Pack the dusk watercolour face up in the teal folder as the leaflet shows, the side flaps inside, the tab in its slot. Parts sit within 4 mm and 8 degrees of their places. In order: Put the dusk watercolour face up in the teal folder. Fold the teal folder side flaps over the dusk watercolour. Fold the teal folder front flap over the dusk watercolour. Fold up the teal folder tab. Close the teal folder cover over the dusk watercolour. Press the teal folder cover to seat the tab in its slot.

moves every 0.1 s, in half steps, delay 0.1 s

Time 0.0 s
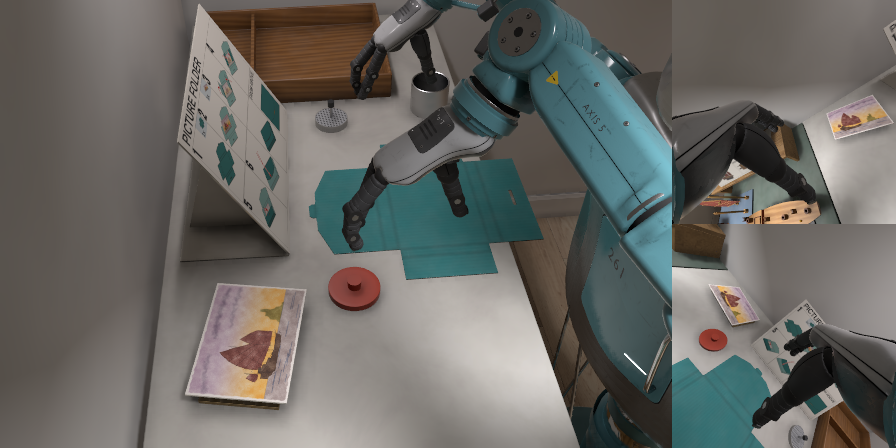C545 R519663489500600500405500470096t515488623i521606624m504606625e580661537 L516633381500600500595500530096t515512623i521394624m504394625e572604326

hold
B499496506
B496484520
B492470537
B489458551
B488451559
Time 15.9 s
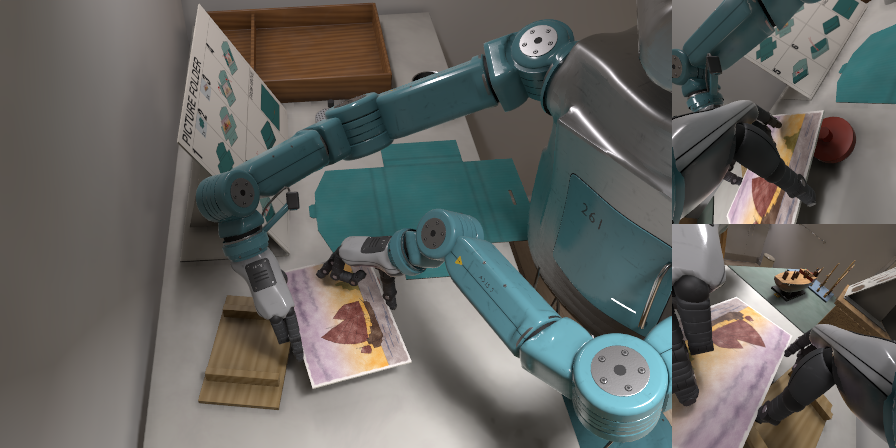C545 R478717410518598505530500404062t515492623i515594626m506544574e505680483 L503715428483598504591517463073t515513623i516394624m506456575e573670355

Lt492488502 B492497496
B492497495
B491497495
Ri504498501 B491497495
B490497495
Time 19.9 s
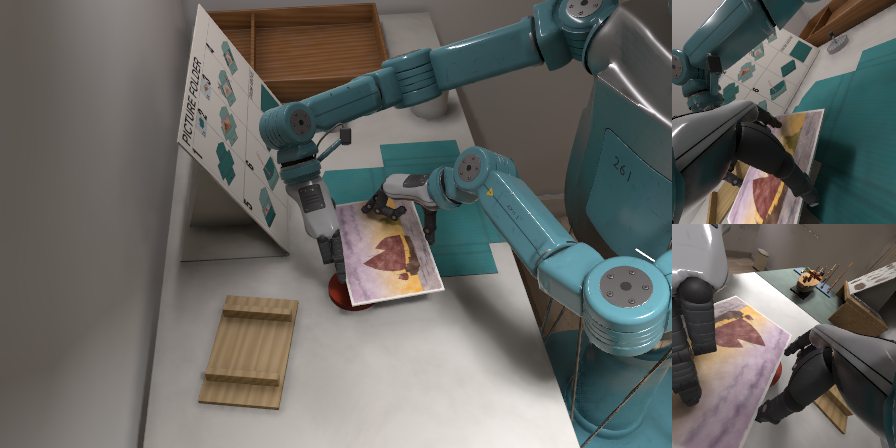C545 R494717448518598504519500402063t515493623i516596626m506544574e528680517 L520715463483598505586517453074t518515621i516394624m506456575e582670383

Ri501500500 B492497496
Ri501500500 B491497495
B491497494
Ri501500500 B491497494
B490497495
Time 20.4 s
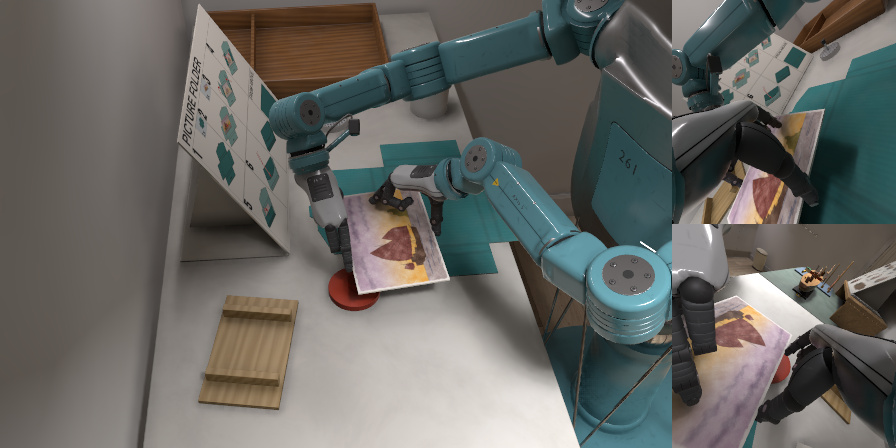C545 R497717454518598503518500402063t515493623i516597626m506544574e533680523 L524715468483598506586517451074t518515621i516394624m506456575e584670387

B490497495
B491497495
B492497495
B492497495
Ri501499500 B493498496
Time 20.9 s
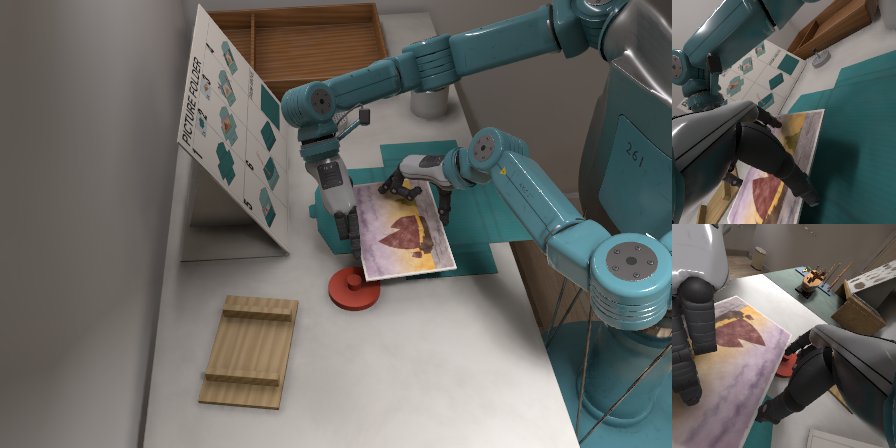C545 R501717461519598503516500401063t515493623i516597626m506544574e538680529 L527715474484598506585517449074t518515621i516394624m506456575e586670392

Rt504500500 B494498497
B496499497
B497499498
Ri501499501
Ri501498501
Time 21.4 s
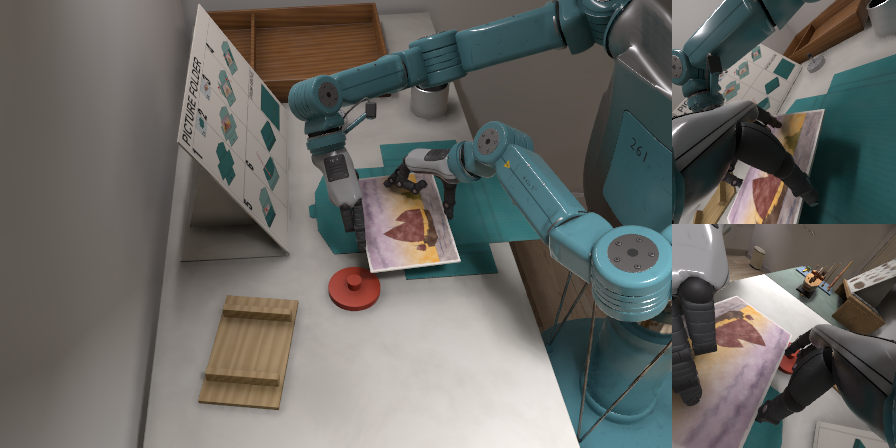C545 R503717465519598503514500401063t515493623i515597625m506544574e541680532 L530715478484598506584517448074t518515621i516394624m506456575e587670395

B499500499
Ri502498500 B497499498
B495498497
B494498497
B494498497
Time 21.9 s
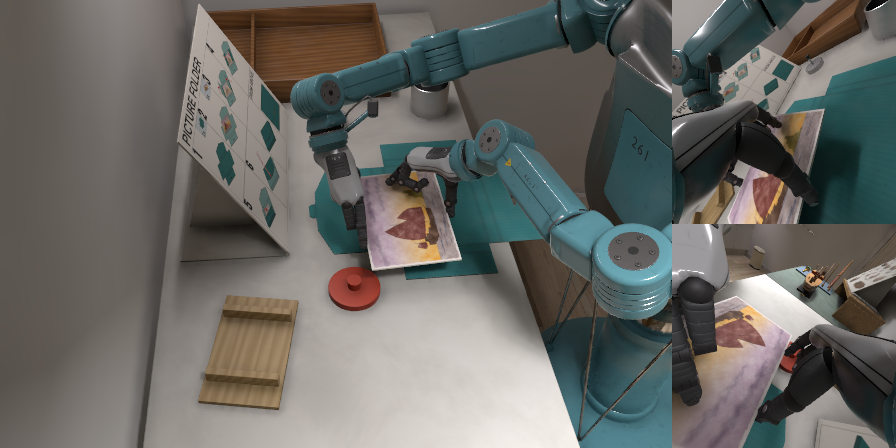C545 R504717467519598503514500401062t515492623i515596626m506544574e542680534 L531715480484598506584517448074t518515621i516394624m506456575e588670396

Ri502499501 B493498496
Ri502498501 B492497495
B491497494
B490497494
B490497495
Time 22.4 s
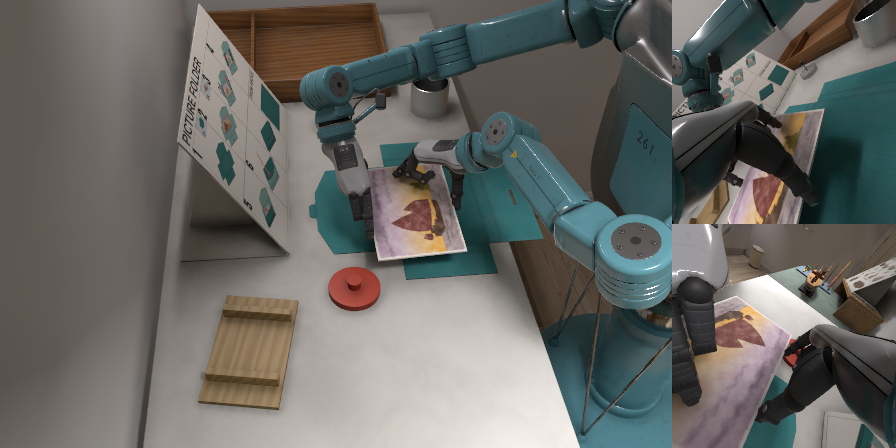C545 R507717472519598502512500401062t515492623i516596626m506544574e546680539 L534715485484598507583517447074t518515621i516394624m506456575e590670400

B491497495
B491497495
B491497495
Ri501499500 B492497495
B493498496
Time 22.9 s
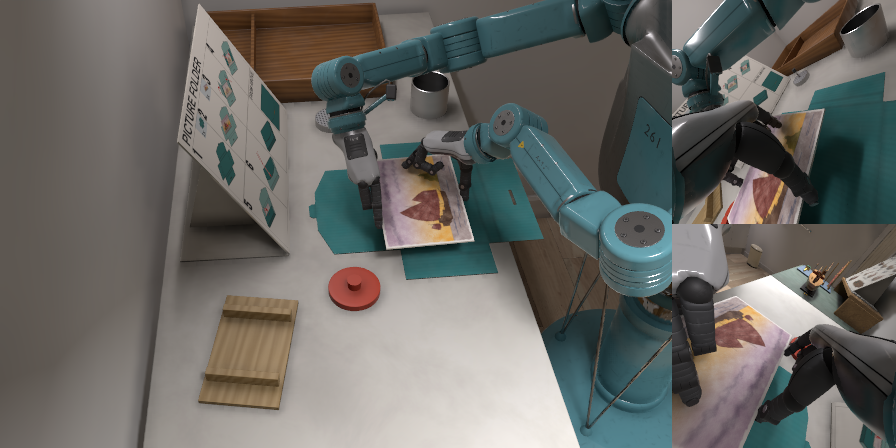C545 R511717479519598502510500401062t515492623i516595626m506544574e552680545 L538715491484598507582517445074t518515621i516394624m506456575e592670405

B494498497
B496498497
B497499498
hold
hold
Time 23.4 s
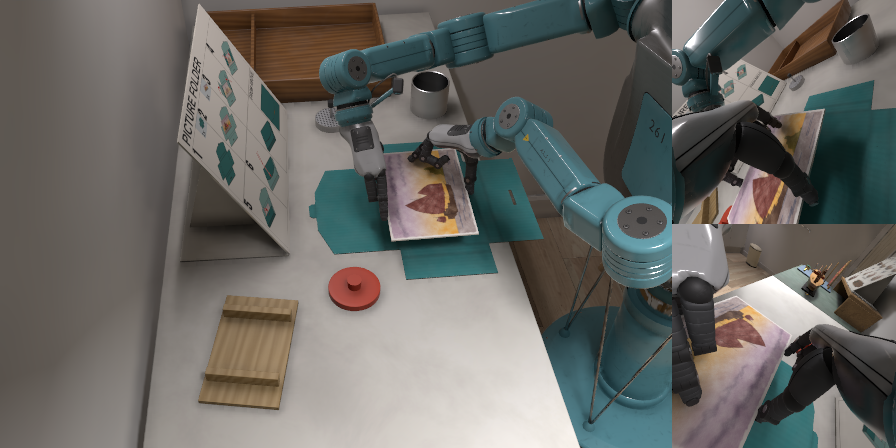C545 R514717483519598502509500400063t515492623i516596626m506544574e555680548 L541715494484598507581517444074t518515621i516394624m506456575e594670408

Ri501498501 B498499499
B496498497
B494498496
Ri502498500 B493498496
B492498495
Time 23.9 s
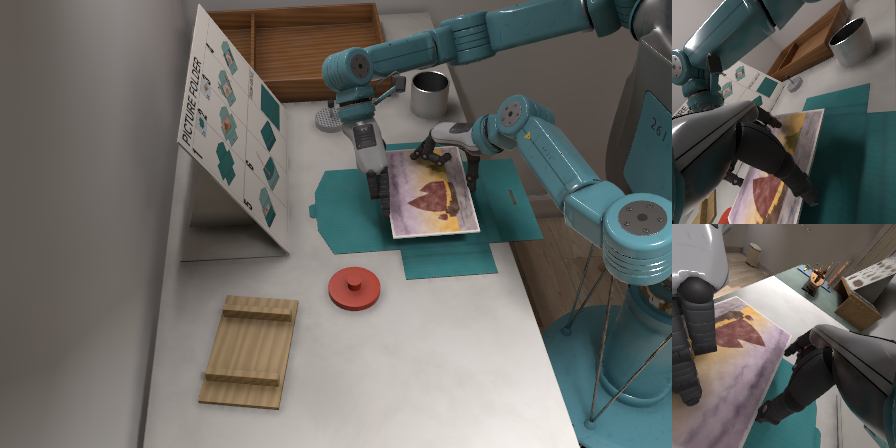C545 R515717485519598502508500400062t515492623i515595626m506544574e557680550 L542715496484598507581517443074t518515621i516394624m506456575e594670410

Ri502499500 B491497495
B491497495
B492497495
B493498496
Ri502498501 B494498497
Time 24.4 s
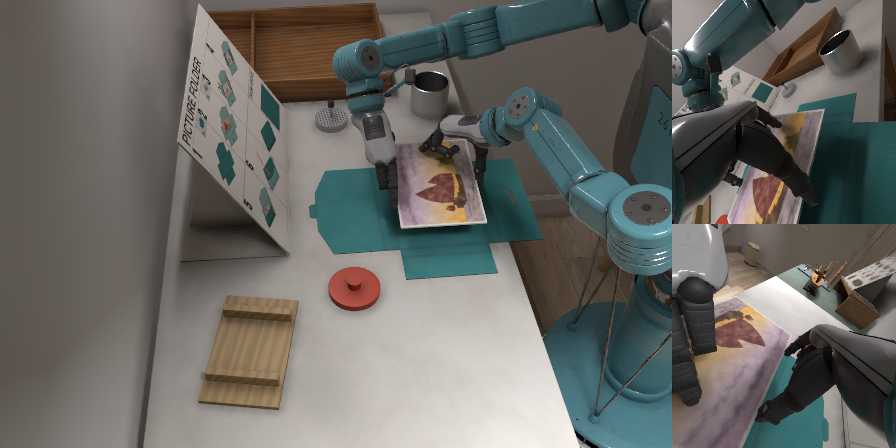C545 R519717491519598501506500400062t515492623i516595626m506544574e562680555 L546715502484598508579517442074t518515621i516394624m506456575e597670414

hold
B499499499
hold
hold
hold
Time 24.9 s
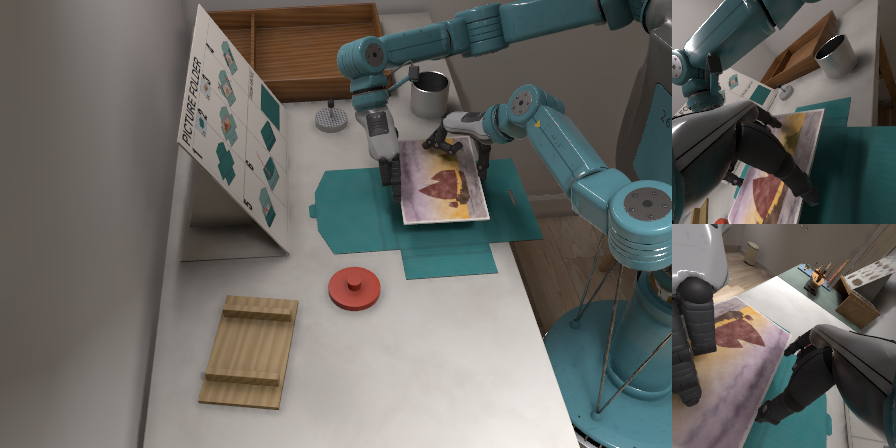C545 R520717493519598501506500400062t515492623i516595626m506544574e563680557 L548715504484598508579517441074t518515621i516394624m506456575e598670416

Ri501499500
hold
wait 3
R502510499500498500500 L495510497501500502500
R502522499 L494522500
R502536499500496500500 L494534500500498500500
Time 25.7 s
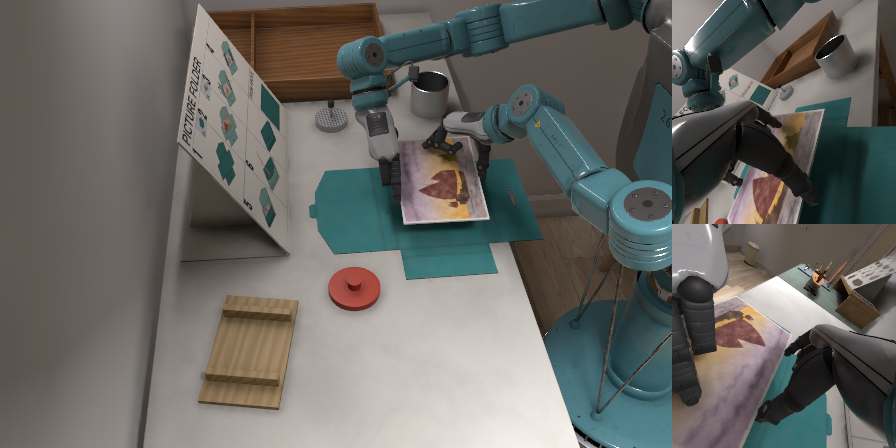C545 R520718493519598501506500400063t515492623i516596626m506544574e563680557 L548716504484598508579518442074t518514621i516394624m506456575e598670416

R502542499 L493540501498496501500
R502540499502496499500 L493540501
R502536499502496499500 L494534500500498500500
R503526500 L494524500e510528505
R504518499 L496518498e511528504
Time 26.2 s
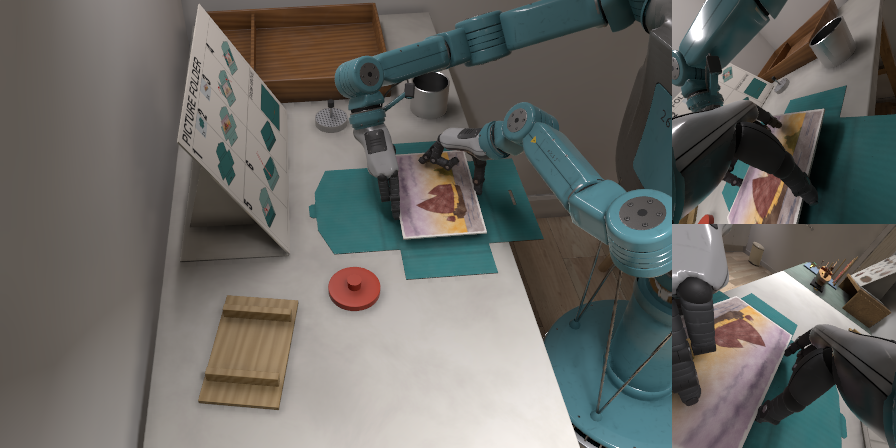C545 R520727493519598502509500400063t515492623i515595626m506544574e564683554 L547725504484598508581517444074t518514621i516394624m506456575e599676418

R504512499i502498501 L496512498
R504508499
hold
hold
Ri502499500 L496500495
